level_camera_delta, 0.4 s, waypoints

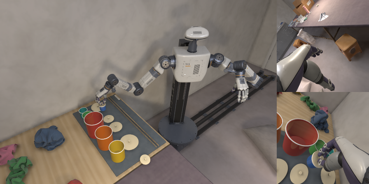R -315 1031 1168, -5 100 -2, -94 -5 -33, 6, tips 16 36 124, 24 54 125, 6 59 125, -10 43 56, -22 42 51. L 698 911 1090, 0 100 0, -4 0 100, 96, tips 15 12 123, 21 -106 124, 4 -106 125, -13 -107 122, -28 -104 102. Base. Camera 1253, -1 62 78, 100 2 0

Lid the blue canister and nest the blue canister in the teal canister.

R402499542500514501494t501519493i498491496m500490495r500500500l501500500 L500500500500500500500 B500500500
